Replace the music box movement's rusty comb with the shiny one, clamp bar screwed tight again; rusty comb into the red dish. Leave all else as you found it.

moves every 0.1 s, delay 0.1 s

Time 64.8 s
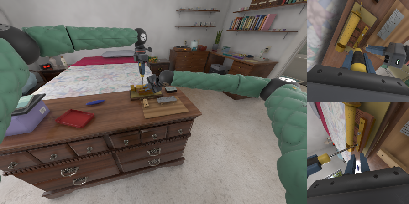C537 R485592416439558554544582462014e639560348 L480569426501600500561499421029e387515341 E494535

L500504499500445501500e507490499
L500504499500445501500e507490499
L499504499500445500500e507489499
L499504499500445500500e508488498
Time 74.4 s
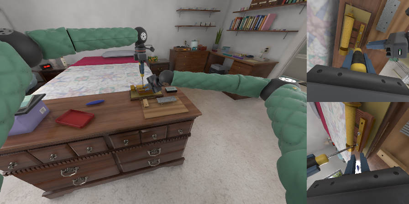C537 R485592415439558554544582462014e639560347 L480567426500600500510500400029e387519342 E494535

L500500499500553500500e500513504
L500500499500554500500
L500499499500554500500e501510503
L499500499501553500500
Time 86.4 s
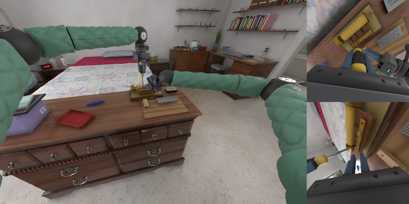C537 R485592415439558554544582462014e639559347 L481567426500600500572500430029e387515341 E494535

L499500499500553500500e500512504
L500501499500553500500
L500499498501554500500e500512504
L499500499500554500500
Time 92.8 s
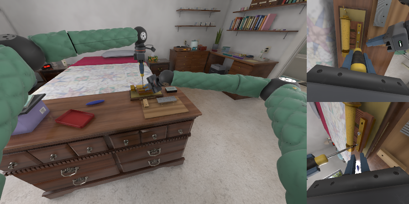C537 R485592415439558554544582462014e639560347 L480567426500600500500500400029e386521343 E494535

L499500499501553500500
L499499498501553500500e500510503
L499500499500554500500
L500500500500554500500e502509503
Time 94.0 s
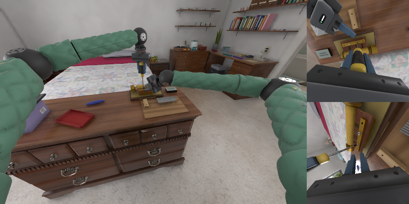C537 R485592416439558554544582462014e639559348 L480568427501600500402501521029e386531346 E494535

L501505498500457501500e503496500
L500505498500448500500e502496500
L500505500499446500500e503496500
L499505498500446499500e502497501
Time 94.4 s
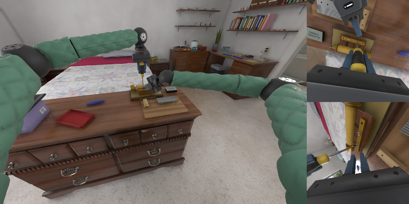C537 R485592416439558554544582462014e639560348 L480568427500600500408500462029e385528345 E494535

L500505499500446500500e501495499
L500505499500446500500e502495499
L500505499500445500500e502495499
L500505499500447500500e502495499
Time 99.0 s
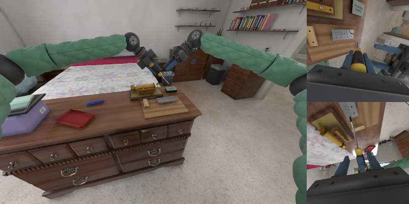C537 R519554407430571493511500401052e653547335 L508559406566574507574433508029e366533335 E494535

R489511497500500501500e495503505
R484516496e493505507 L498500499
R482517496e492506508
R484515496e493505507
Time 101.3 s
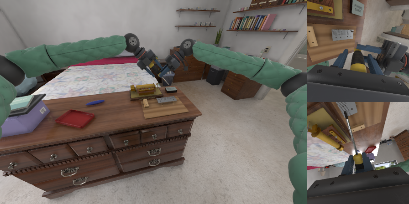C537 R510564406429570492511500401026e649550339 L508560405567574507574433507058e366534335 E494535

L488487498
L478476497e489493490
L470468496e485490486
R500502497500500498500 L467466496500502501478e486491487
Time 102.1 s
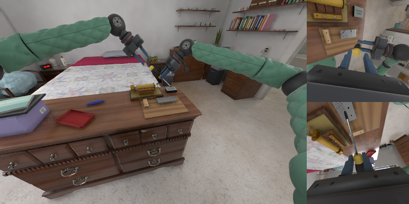C537 R511568403437577492512501401026e649548339 L491543405563577503577437498036e358528328 E494535

R506521482503498483500 L499517508506516508500
R506521481503498482500 L499517508506516508500
R507521481502498483500 L498517508505516508500e517502512
R508521481502498483500 L498517508505516508500
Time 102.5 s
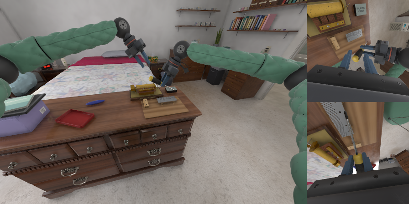C537 R514577395458591495516501401026e647542339 L490550409554584495580447474036e364531333 E494535

R508521481503497483500 L498516508506516508500
R507520481503497483500e488486507 L498516508506516508500
R507521481503498482500 L498517508506516508500
R507524482503498484500 L498517508506516508500
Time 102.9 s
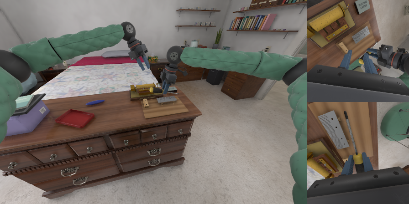C537 R517586387482598497519501402026e644537341 L489557413542590491576459450036e371531338 E494535

R505532485502498486500 L498517509506516508500
R504531490501499490500 L498516509505515508500
R502526494e494506506 L498516509505516508500e517499508
R500517497 L497516509506516508500
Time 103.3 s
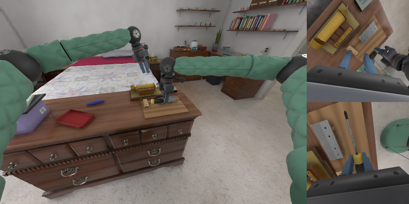C537 R519599382500600500521500402026e639536344 L488565417529595489566472430036e377532342 E494535

L498515509506516508500
R499501500 L497516510506516508500
L498516510506516507500
L498516510506516508500
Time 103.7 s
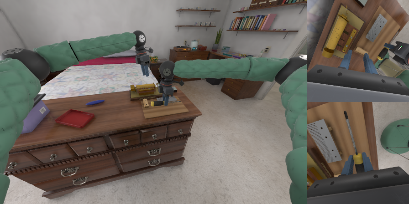C537 R519602382500600500521500402026e639537345 L488571422515599492549486414036e383531344 E494535

L497516510506516508500e514499506
L498520509505515507500e512500505
L498530508505512506500
L498533505504508504500
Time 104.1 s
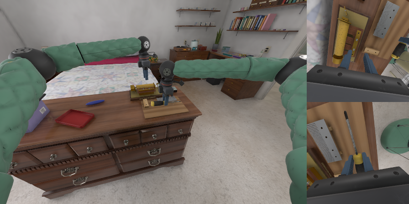C537 R519602382500600500522500402026e639537345 L487580426503600498529497404036e388531347 E494535

L499530502502504502500
L499518500
L500509499
L499502499500500500500
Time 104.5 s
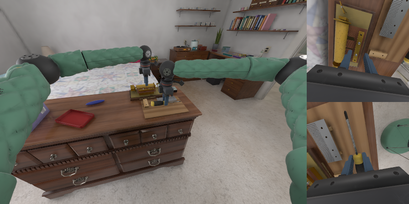C537 R519602382500600500521500402026e639537345 L487591428500600500524500403036e389537348 E494535

hold
L500499499
hold
hold
hold
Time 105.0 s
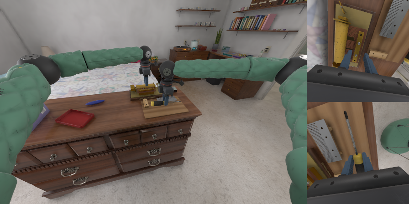C537 R519602382500600500521500402026e639537345 L487591428500600500524500403036e389537348 E494535

hold
R500511498 L499508499
R500523498 L499517499
R499527499 L499523500e501510502
R499524498 L499521500
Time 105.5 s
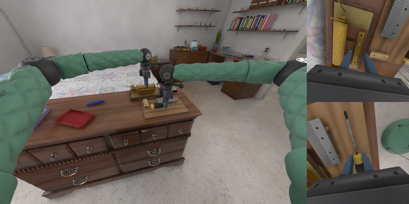C537 R519608382500600500522500402026e639540345 L487595428500600500524500403036e389539348 E494535

R500518498 L499517499
R500513499e498505502 L499513498
R499506499 L499507499
R499501499
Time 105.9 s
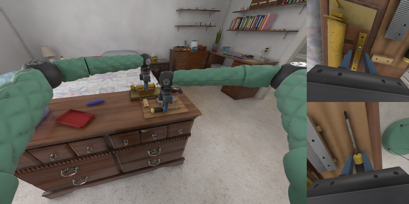C537 R519615381500600499522499402026e639543346 L486602428500600500524500403036e388542349 E494535

hold
R500501499501500500526 L500500499500500500464
hold
hold
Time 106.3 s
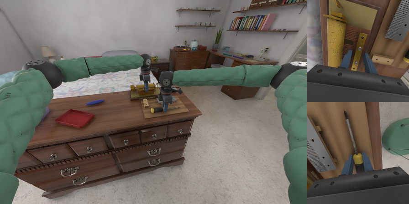C537 R519615381500600501522501402026e639543346 L487603428500600500524500403035e388542349 E494535

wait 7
L499500499
hold
hold
L499498499
L499496499
L499494499
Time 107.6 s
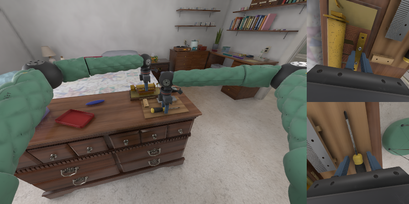C537 R519615381500600500522500402052e639543346 L486602428500600500524500403017e388542349 E494535

L499494499
hold
hold
L500499499
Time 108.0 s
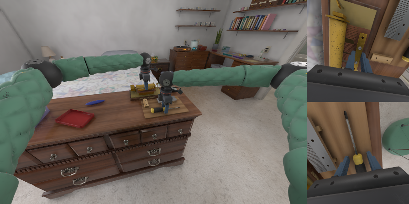C537 R519615381500600500522500402052e639543346 L486601428500600500524500403017e388541349 E494535

hold
R499498500 L500498499
R499487500 L499493499
R499475500500500500530 L498486499
R496463505 L491481497
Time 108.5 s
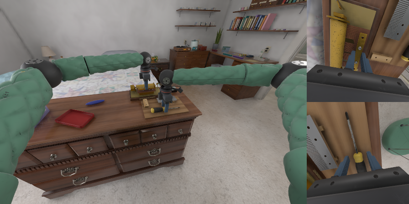C537 R519611381500600500522500402052e639542346 L486599428500600500524500403017e388541348 E494535

R493455512500499500500e490479503 L482482495e488491493
R489451518e485476505 L466490491e475494488
R488452520e482479507 L455497488e465500483
R487454522500499499500e480481508 L448501487e460503480
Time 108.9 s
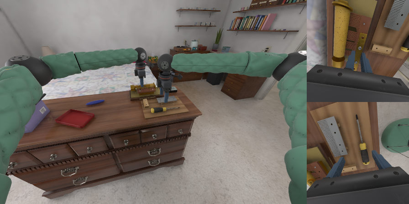C537 R516592388500600500522500403082e635534346 L476593425500600500524500403017e382537345 E494535

R488456521e480482508 L448502487e461505478
R490465516500499500500e483486506 L448502487e462506477
R493476512 L447503486e463507476
R496488506 L448504487e465506475
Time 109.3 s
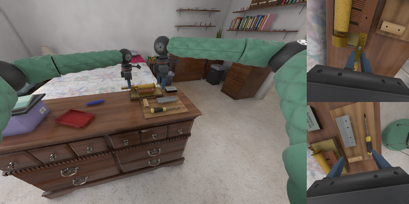C537 R512575396500600500524500403082e629525349 L453594420500600500524500403017e364538335 E494535

L452508488e469506476
L461521490
L475534493
L488540496
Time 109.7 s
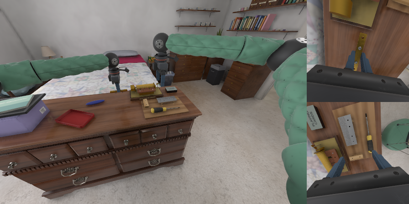C537 R511573397500600500524500403082e627524349 L435601416500600500524500403017e350542324 E494535

L497536499e499515501
L501525499
L501515499
L500510499
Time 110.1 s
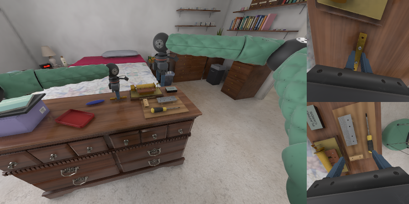C537 R511573397500600500524500403082e627524349 L433614415500600500524500403017e348548323 E494535

L500508500
L500505499
hold
hold
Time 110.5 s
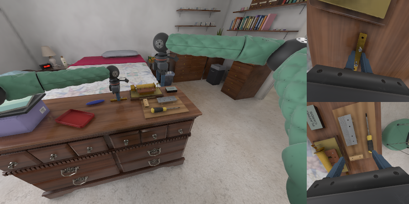C537 R511573397500600500524500403082e627524349 L433617415500600500524500403017e347550323 E494535

hold
L501500499500500500519
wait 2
L500500500
hold
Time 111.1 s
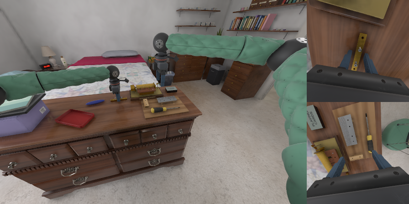C537 R511573397500600500524500403082e627524349 L433617415500600500524500403036e347550323 E494535

L500500499
L500494499
L500482499
L502470500503500500484
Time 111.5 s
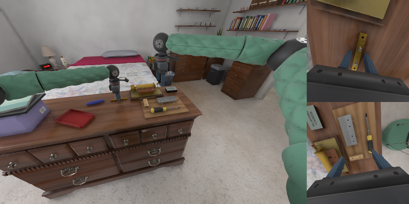C537 R511573397500600500524500403082e627524349 L433616415500600500524500403036e348550323 E494535

L506465500508501501500e498483496
L510470500513502501500
L513482501516503500500
L514492502518504500500
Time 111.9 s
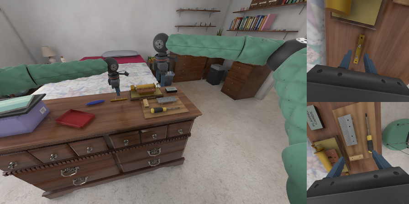C537 R511574397500600500524500403082e627524349 L436603416499599514522514403036e346544321 E494535

L515494502519504500500
L515493501519504500500
L515493501519504500500e495501495
L515493501519503500500e496501496
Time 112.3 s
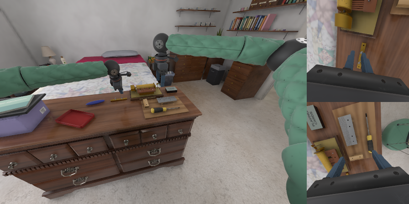C537 R511574397500600500524500403082e627524349 L443600417501590544515543411020e342544317 E494535

L516492501519503501500e496503497
L516492501519504501500e498506499
L515491500519504500500e497508498
L515491500519504500500e499511500
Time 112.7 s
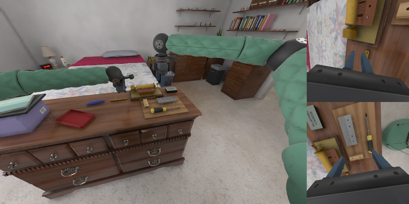C537 R511574397500600500524500403082e627524349 L449597418503576565511564424020e341545316 E494535

L515492500519503500500e499513501
L515491500519503500500e502512503
L516491499519504501500
L516490499519504501500
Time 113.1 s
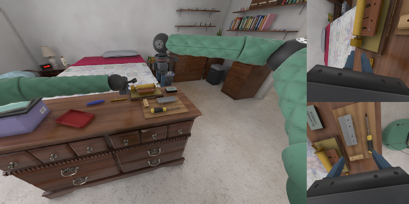C537 R511574397500600500524500403082e627524349 L455593418506555583507583445020e340549316 E494535

L516490499520504500500
L516491499520504500500
L515490499519503500500
Re498502502 L515490498519505500500e504518504
